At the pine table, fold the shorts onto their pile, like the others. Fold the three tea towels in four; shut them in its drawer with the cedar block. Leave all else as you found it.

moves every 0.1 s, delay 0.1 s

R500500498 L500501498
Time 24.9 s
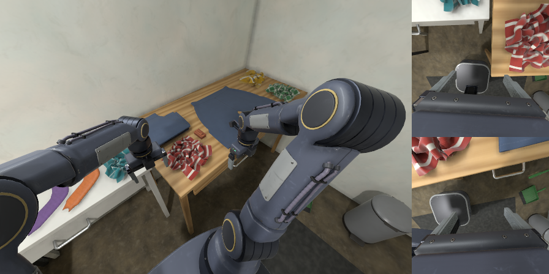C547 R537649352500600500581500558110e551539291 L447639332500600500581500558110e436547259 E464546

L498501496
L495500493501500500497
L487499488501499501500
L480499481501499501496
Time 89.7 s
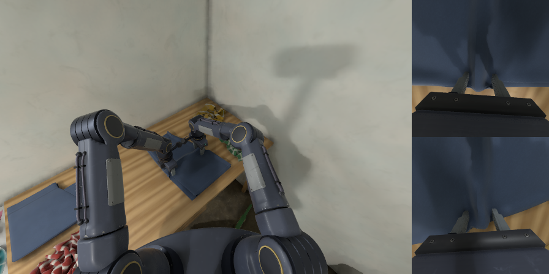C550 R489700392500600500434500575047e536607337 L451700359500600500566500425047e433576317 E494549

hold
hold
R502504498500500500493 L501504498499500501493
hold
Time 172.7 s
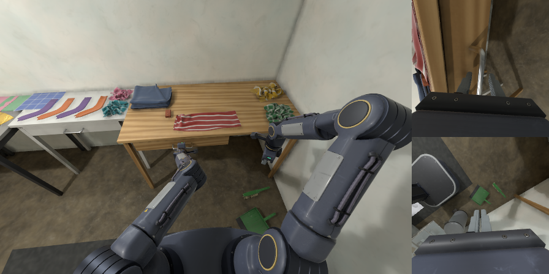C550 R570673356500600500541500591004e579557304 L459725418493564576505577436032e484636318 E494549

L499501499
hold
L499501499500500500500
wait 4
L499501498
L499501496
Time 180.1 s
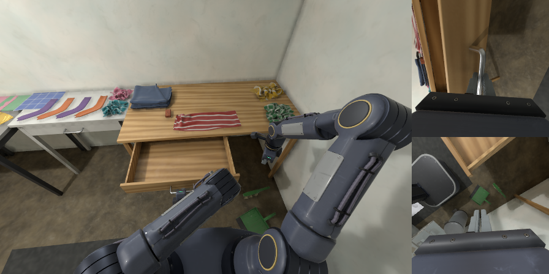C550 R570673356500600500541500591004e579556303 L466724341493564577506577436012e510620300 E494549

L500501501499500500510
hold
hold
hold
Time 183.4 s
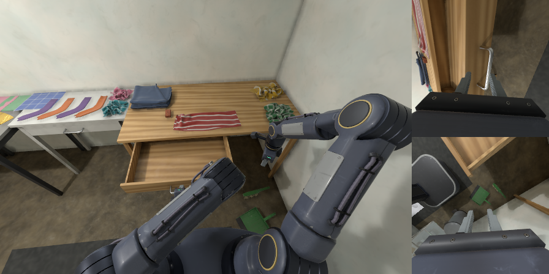C550 R570673356499600500541500591031e579557304 L467708335493570571507571430043e510603299 E494549

R498501499501504500500 L500469498491503500500
R497500498501507501504 L500470499489506500505
R496500497501510501500 L501471500488509501500
R495499496502512501503 L501471501487511501500
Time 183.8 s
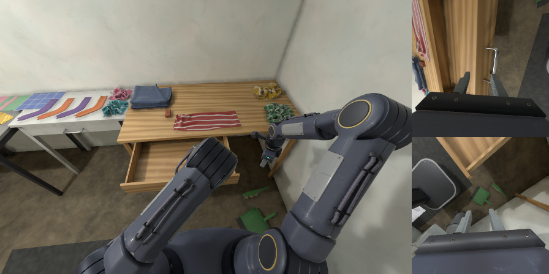C550 R570673356498600501547500588039e578556304 L467695335497579561502561421048e501581298 E494549

R492499495502513502500 L502472503487511501500
R490498494502513502504 L501473505486511501504
R488498492502513502500 L502474506486511501500
R487497491502512501503 L502475508486511501500
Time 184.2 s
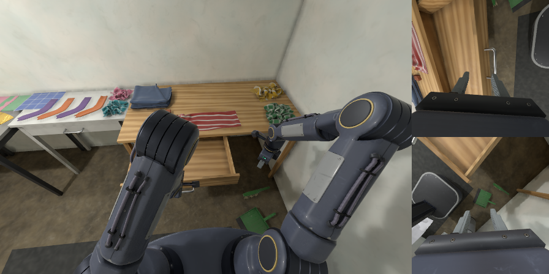C550 R566672354496600505565499576046e576554302 L468682337505590542485543411052e474554294 E494549

R485497490502512502500 L502477509487511501500
R483497489502513502504 L501478512487511501504
R481497488502513502500 L501479513487511501500
R480496487501512502503 L501481515486511502503
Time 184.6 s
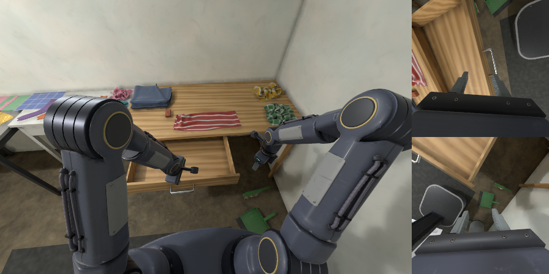C550 R561671350495600508576499565053e574551300 L469674341508596526472528408056e453548294 E494549

R479496485501512502500 L502484515486511502500
R479496485502513502503 L503486515486511501500
R480496486502511501500 L502490514488510500500
R481496487501510501500 L502493513489509500500
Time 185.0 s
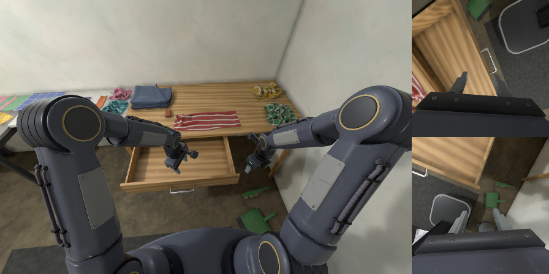C550 R551669344494599512587499549059e568546295 L470666349508600504456507411059e436553300 E494549

R486497490500507501500 L502497509492506500500
R491499493500504501500 L501498506495504500500
R496500496 L500500502
hold
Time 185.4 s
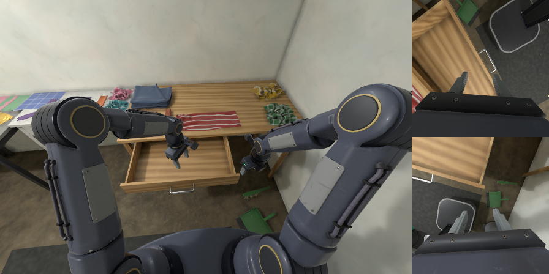C550 R547668342494599512590500543059e566545294 L471665352508600495450500413059e435556303 E494549

hold
hold
B501500500
B507500500
B516500500
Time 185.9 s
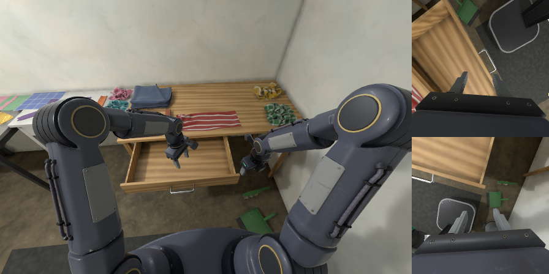C549 R547667342494599512590500543059e566545295 L471665352508600496450500413059e435556304 E494549

R499501501500501500500 B525500500
B534500500
B541500500
B548500500
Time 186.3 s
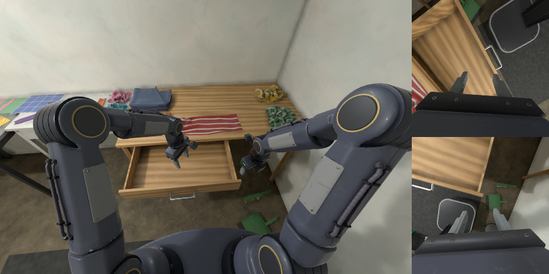C549 R547668342494599512591500543059e566545294 L471665352508600496450500413059e435556304 E494549

B555500500
B561501500
B565501500
B569500500
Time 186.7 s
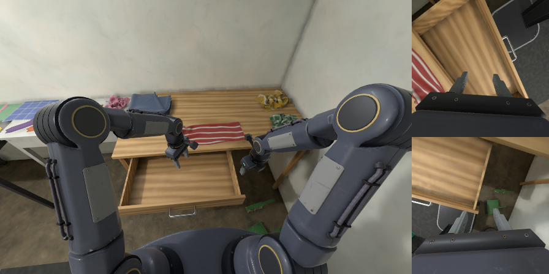C549 R547668342494599512590500543059e566545294 L471665352508600496450500413059e435556304 E494549

B571500500
B571500500
B574501500
B572501500
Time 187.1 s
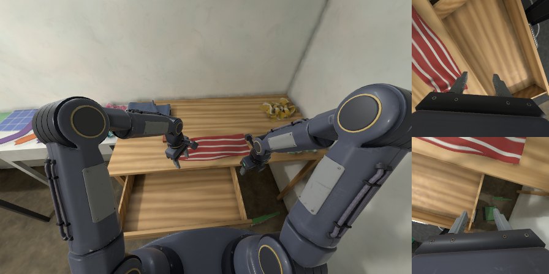C550 R547668340494599512591500543059e566544287 L471666350508600495450500413059e436556297 E494549

B570501500
B565500500
B562500500
B558500500
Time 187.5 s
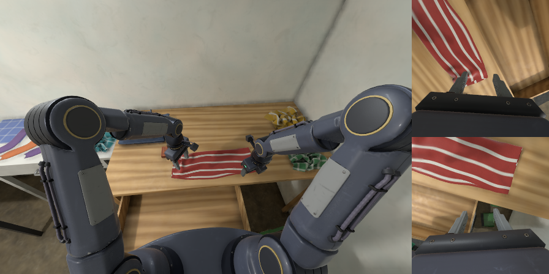C550 R547667338494599512591500543059e567543287 L471664348508600496450500413059e435554298 E494549

B551500500
B544500500
B536500500
B528500500
